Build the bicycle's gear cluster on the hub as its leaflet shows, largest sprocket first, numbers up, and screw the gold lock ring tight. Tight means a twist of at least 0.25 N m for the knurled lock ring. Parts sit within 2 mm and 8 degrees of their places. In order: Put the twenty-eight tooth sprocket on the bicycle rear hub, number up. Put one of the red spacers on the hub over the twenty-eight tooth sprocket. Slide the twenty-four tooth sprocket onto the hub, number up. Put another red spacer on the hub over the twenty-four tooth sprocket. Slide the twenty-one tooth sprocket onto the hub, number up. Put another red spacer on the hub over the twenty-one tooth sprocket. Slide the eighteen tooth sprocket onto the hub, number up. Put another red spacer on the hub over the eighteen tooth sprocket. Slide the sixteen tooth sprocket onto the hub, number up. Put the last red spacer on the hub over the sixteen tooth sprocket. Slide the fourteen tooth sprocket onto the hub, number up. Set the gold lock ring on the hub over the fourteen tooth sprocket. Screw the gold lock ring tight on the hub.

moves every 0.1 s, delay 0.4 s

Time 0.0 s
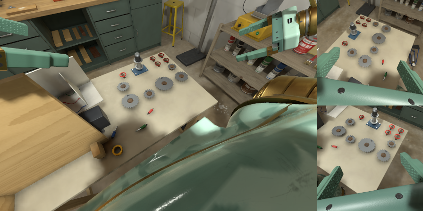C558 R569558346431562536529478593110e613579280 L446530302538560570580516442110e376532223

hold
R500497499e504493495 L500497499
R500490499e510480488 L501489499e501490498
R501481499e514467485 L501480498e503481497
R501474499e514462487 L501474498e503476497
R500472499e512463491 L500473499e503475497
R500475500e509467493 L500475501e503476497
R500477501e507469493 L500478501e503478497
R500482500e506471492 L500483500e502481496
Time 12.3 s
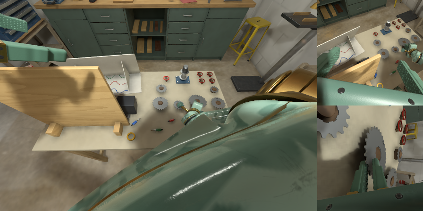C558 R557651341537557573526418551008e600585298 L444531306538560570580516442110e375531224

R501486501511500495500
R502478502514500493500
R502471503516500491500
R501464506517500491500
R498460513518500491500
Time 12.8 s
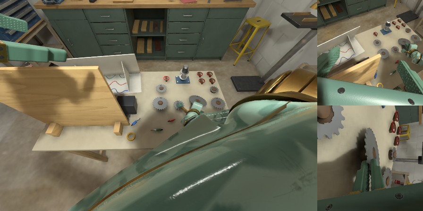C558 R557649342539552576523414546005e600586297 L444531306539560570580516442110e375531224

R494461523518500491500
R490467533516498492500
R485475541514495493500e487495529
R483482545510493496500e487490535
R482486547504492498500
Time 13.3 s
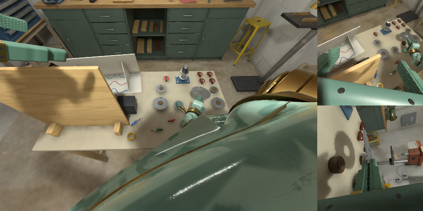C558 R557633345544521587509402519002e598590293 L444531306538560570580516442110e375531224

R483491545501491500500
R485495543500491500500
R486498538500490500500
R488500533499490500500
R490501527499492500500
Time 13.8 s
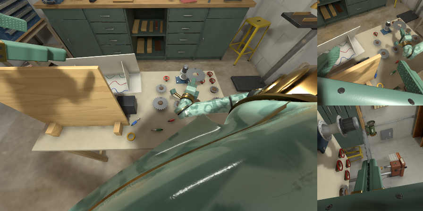C558 R549620369536498593499400498002e592587307 L444530305538560570580516442110e375531224

R493501521
R495501513
R498500505
hold
hold
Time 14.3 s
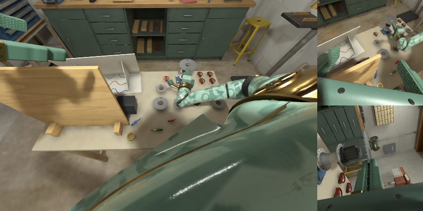C558 R542619387522498598499400498002e589580317 L444530305538560570580516442110e375531224

hold
R500501500
R500503500
R500505500
R500505500
R499505500
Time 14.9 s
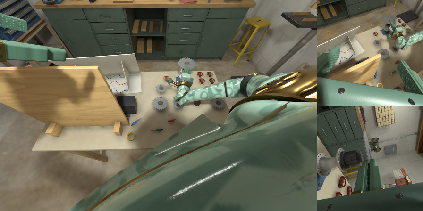C558 R542620389522498598499400499002e587580319 L444530305538560570580516442110e375531224

R499505500
R500505499
R500505499
R500505500
R500505500
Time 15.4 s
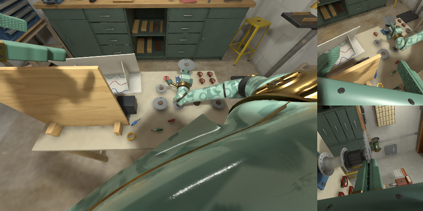C558 R542622390522498598499400499002e586581318 L444530305538560570580516442110e375531224

R500504499
R500504499
R500505499
R500505500
R501506499
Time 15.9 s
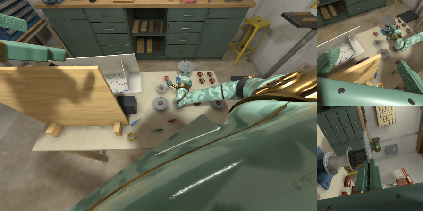C558 R541625390522498598499400498002e585583318 L444530305538560570580516442110e375531224

R500497499500500500500
hold
hold
hold
hold
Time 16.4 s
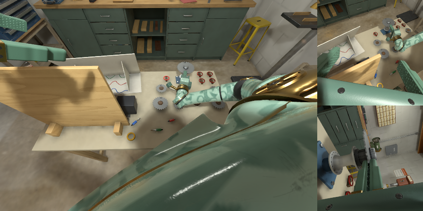C558 R541628390521498598499400498002e583584317 L444530305538560570580516442110e375531224

hold
R500495499
R500491499
R500492499
hold
hold
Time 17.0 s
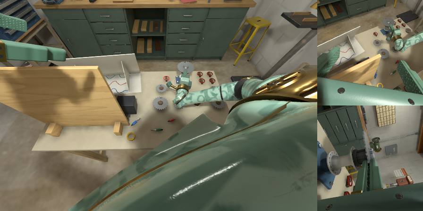C558 R541627390521498598499400498002e584584317 L444530305538560570580515442110e375531224

hold
R501500500500499500500
R502501499500496500500
R502503499500495500500
R502504499500496500500
R501504500
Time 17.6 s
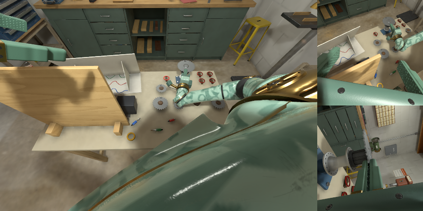C558 R541625390522498598499400498002e585582318 L444530305539560570580515442110e375531224

R500505500
R500505499
R501506499
R501504499
R500504499
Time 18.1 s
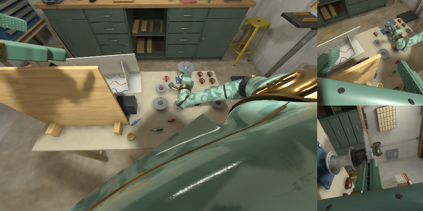C558 R542626390515498599499400498002e587581318 L444530305538560570580516442110e375531224

R500504499
R501504499
R501504499
R501505499
R501505499
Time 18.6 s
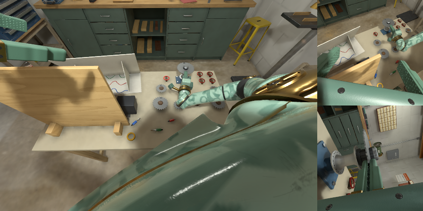C558 R542629390515498599499400498002e585582317 L444530305538560570580516442110e375531224

R501505499
R501504499
R501503499
hold
hold
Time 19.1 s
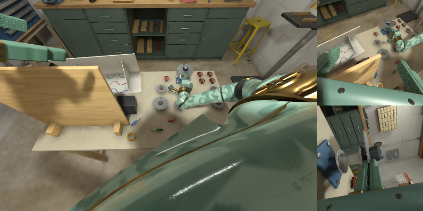C558 R542632390515498599499400498002e584584317 L444530305539560570580515442110e375531224

R501500499500501500514
hold
hold
hold
R499499498500500500504
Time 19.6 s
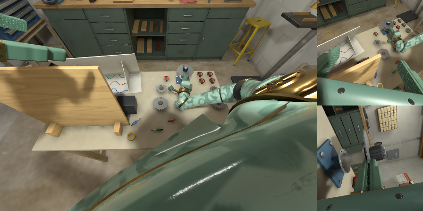C558 R542633390515498599499400498002e583585317 L444530305539560570580515442110e375531224

R500498489
R503497479500500501538
R515498482498505508500
R527501492495511516500
R532503502493515521500
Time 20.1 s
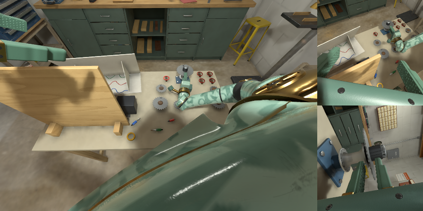C558 R542633390516498599499400498020e583585317 L444530305538560570580516442110e375531224

R532504507493517524500
R532504508493518525500
R530504508492517525500
R530504508492517525500
R529505508492517525500
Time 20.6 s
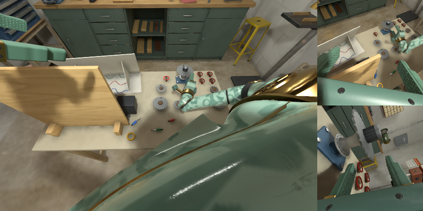C558 R551634384528509596519402504058e590583313 L444530305539560570580516442110e375531224

R528504508492517525500
R527503508492517524500e512475507
R527503507492517524500e512473507
R527503507491517525500e512473505
R526502507491517526500
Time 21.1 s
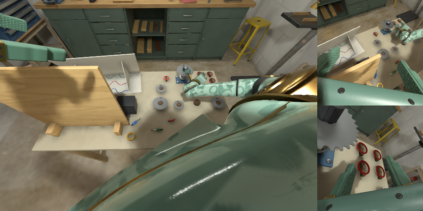C558 R568636388545539580562422503058e596576314 L444530305539560570580516442110e375531224

R526501508492517525500
R525501507492517525500
R524502507491517525500
R523504507491517525500
R521506508492516524500
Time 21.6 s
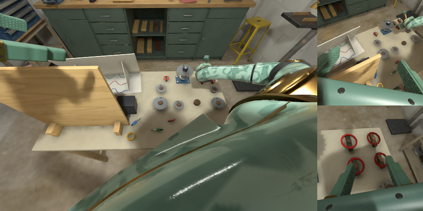C558 R582638392542570557589457488058e603563316 L444530305539560570580516442110e375531224

R517511506495511517500
R510515503498505507500
R505513500
R501505500500500500500
hold
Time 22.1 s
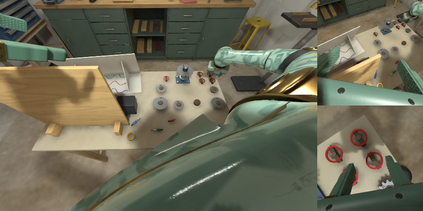C558 R594640397520592535593495462058e605556317 L444530305539560570580516442110e375531224

R500499499
R500500499
R500509499
R499518498
R499520498
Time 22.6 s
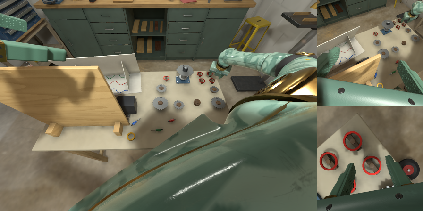C558 R597645398515593533591500458058e603559317 L444530305538560570580516442110e375531224

R500514499
R500508499
hold
hold
R500499499500500500478
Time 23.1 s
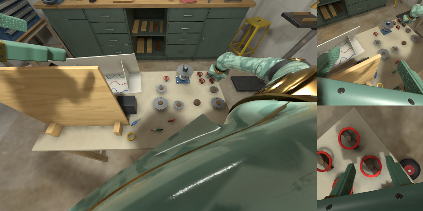C558 R597652397515593533591500458058e601564317 L444530305538560570580516442110e375531224

hold
hold
hold
hold
hold
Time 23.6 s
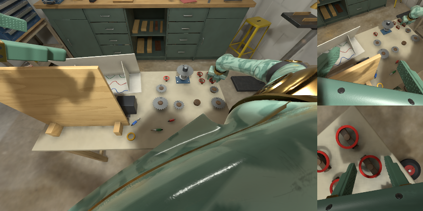C558 R597653397515593533591500458043e600565317 L444530305538560570580516442110e375531224

R498490500500500500490
R492479501
R481470502500496500500
R470466502500492500500
R462465503500490500500
R457465504500489500500
R456465504500489500500
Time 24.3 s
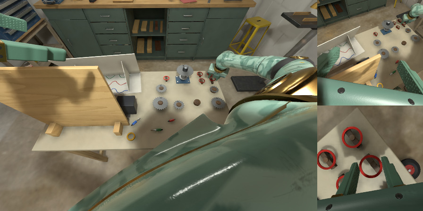C558 R594647397515593533591500459043e602562317 L444530305538560570580516442110e375531224

R456465504500489501500
R453467504499489501500
R452472504499489500500
R452482505500491500500
R454492505500494500500
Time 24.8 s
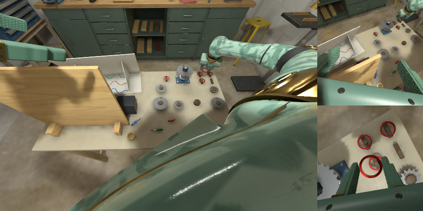C558 R574629399509593536597499477043e603555319 L444530305538560570580516442110e375531224

R463501503500497500500
R474505502
R487505501
R495502500
hold
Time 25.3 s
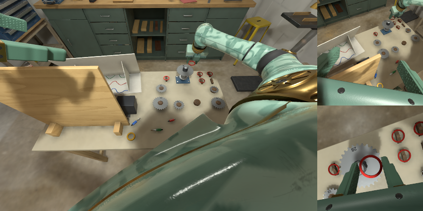C558 R549619402503593535600500492043e594562325 L444530305538560570580516442110e375531224

R500499499
hold
R500502499
R500504499
R500505498
R499505498
R499505498
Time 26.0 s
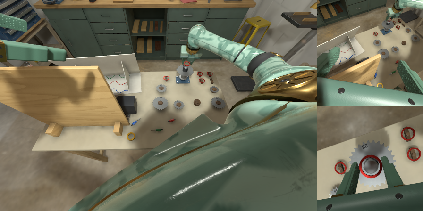C558 R544620402503593536600500492043e589565327 L444530305539560570580516442110e375531224

R499505499
R500505500
R500505500
R501505499
R501505499
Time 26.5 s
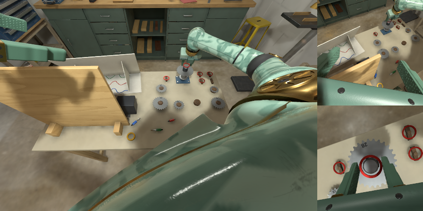C558 R544623401503593536600500492043e589566326 L444530305538560570580516442110e375531224

R500505500
R500505500
R500505500
R500504499
R500504499
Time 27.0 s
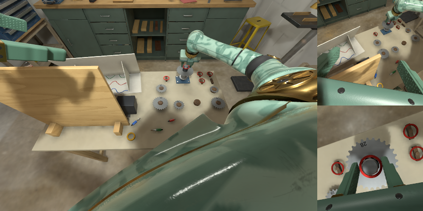C558 R544626401503593536600500492043e588567326 L444530305538560570580516442110e375531224

R500505500
R500505500
R500505500
R501504499
R501504499
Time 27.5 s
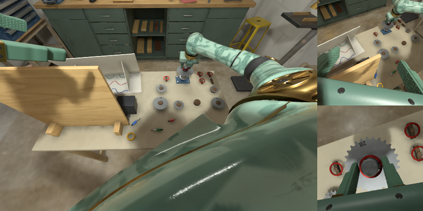C558 R544629401503593536600500492043e588569326 L444530305539560570580516442110e375531224

R500503500
hold
R500500500
hold
hold
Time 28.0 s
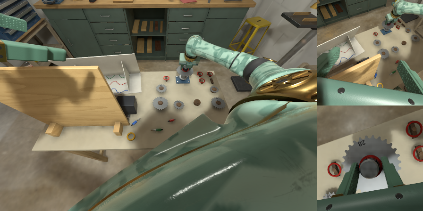C558 R544631401503593536600500493043e587570326 L444530305539560570580516442110e375531224

hold
R500500500500500500527
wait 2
R500499499
R500497499
R500483498
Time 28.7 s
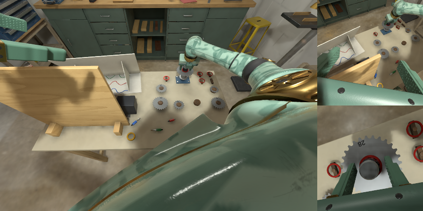C558 R544632401503593536600500492067e587570326 L444530305539560570580516442110e375531224

R497469495500499500540
R487468483500498500500
R477477470499497500500
R470493461498495500500
R468506458498494500500
R467516458498494500500
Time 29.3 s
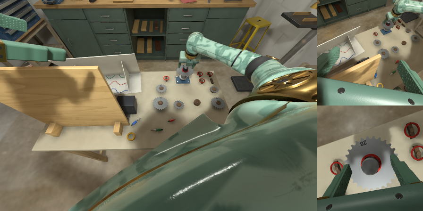C558 R543627401503593536600500493074e589567326 L444530305539560570580515442110e375531224

R468522458498494500500
R469524459497494500500
R469526459497494500500
R470526461498494500500
R470526461498494500500e484526492
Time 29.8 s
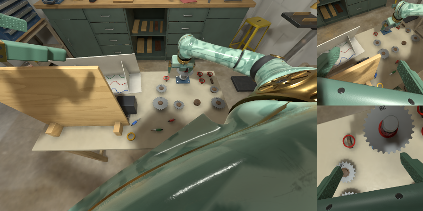C558 R530622384500594535600500500110e590567325 L444530305539560570580515442110e375531224

R472524462498494500500e483526491
R474522465499495500500
R479518473
R485513480
R492506490
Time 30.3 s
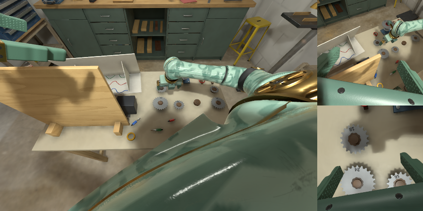C558 R512636360497595531599500512110e583579322 L444530305538560570580516442110e375531224

R498502496
hold
hold
R499508501
R498517501
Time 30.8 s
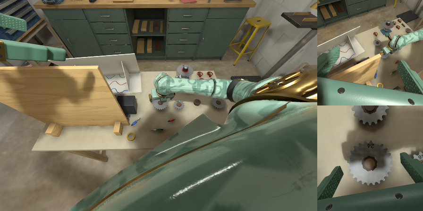C558 R503645348495595530599500517110e576587319 L444530305538560570580516442110e375531224

R499518500
R500513500
hold
R500502499
hold
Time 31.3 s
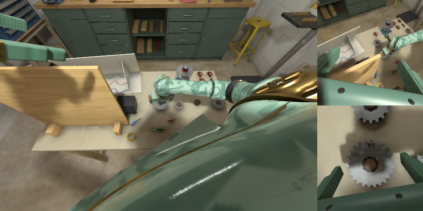C558 R502648348495595529599500517110e575588318 L444530305538560570580516442110e375531224

R500500500499500500479
hold
hold
hold
hold
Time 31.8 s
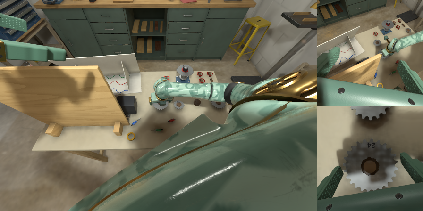C558 R502652348495595530599500517110e575589317 L444530305538560570580516442110e375531224

hold
R502490502
R505481505
R510474512500499500500
R516470521500498500500
R521468527500497500500
R524469530500497500500
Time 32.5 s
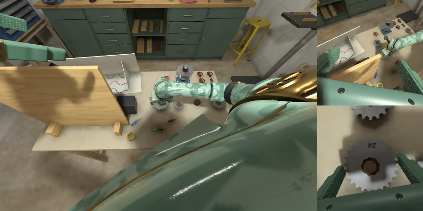C558 R502652348495596528599500517099e575589318 L444530305539560570580516442110e375531224

R524469532500497500500
R524470532500497500500
R526471533500497500500
R527474534500497500500
R528478536500497500500
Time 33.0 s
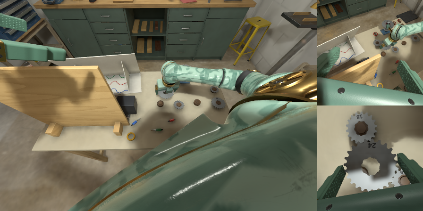C558 R511636359494596529598500521099e584578323 L444530305539560570580515442110e375531224

R529483538501497500500
R530490539501497500500
R530495539501497500500
R528499536
R526502532
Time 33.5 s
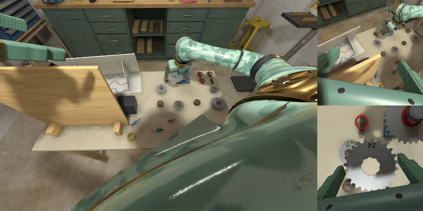C558 R525622377492596528596500526099e591565325 L444530305539560570580516442110e375531224

R520504525
R514505517
R507504509
hold
hold
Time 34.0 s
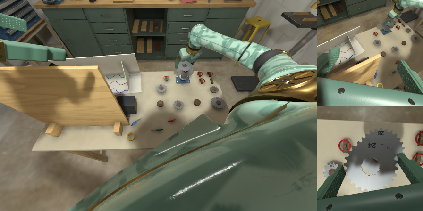C558 R540620397491596528595500530099e591563326 L444530305538560570580516442110e375531224

hold
hold
R500501498
R500503497
R500504497
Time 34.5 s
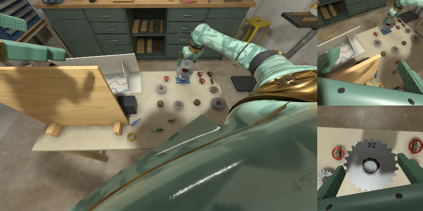C558 R543622402491595529595500530099e590564327 L444530305538560570580516442110e375531224

R500505498
R500505498
R500505499e498506499
R500504500
R500504500
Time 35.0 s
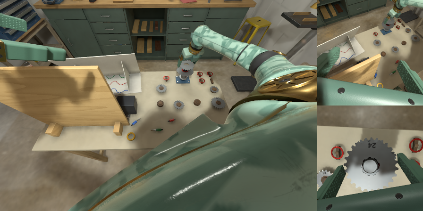C558 R543623401491595529595500530099e590564327 L444530305539560570580516442110e375531224

R500504499
R500505499
R500504499
R501505500
R501504500
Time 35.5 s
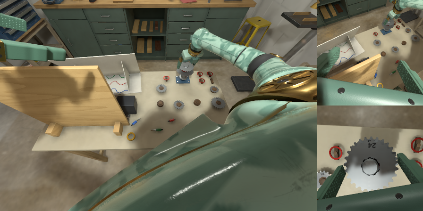C558 R543626401491595529595500530099e589566326 L444530305538560570580516442110e375531224

R501504500
R501504500
R501505500
R501505500
R501504500
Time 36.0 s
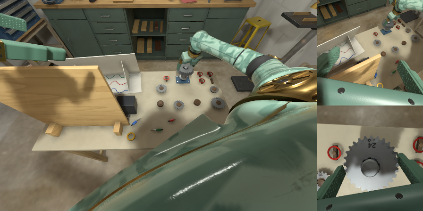C558 R543629401491595528595500530099e589567326 L444530305539560570580516442110e375531224

R501504500
hold
hold
hold
R501500500500500500511
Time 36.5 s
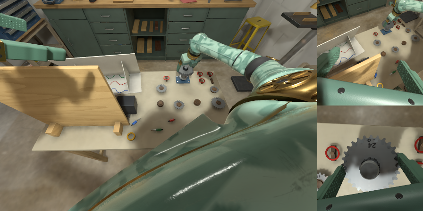C558 R543631401491595529595500530099e588568326 L444530305539560570580516442110e375531224

hold
hold
R500499499
R499496499
R497482499
R491469500500502500460
